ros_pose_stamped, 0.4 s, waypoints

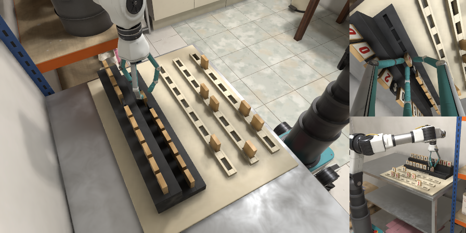R 640 -281 915, 4 4 -100, -51 86 1, 26, tips 0 -18 198, 21 12 200, -14 7 198. Base. Camera 749 209 1457, -23 -53 -81, -89 46 -5
pose: {position: {x: 0.6396, y: -0.2805, z: 0.9149}, orientation: {x: -0.267, y: 0.963, z: 0.013, w: 0.023}}
gripper: {position: 0.0257}
thumb: {thumb_x: 0.0000, thumb_y: -0.0182, thumb_z: 0.1983}
index: {index_x: 0.0207, index_y: 0.0120, index_z: 0.1998}
middle: {middle_x: -0.0141, middle_y: 0.0067, middle_z: 0.1979}
base: {forward: 0.0000, left: 0.0000, turn_left: 0.000}

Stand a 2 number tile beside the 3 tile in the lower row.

pose: {position: {x: 0.5500, y: -0.3039, z: 0.9489}, orientation: {x: -0.262, y: 0.965, z: 0.007, w: 0.026}}
gripper: {position: 0.0331}
thumb: {thumb_x: 0.0000, thumb_y: -0.0228, thumb_z: 0.1993}
index: {index_x: 0.0203, index_y: 0.0115, index_z: 0.1997}
middle: {middle_x: -0.0198, middle_y: 0.0110, middle_z: 0.1993}
base: {forward: 0.0001, left: 0.0000, turn_left: 0.000}
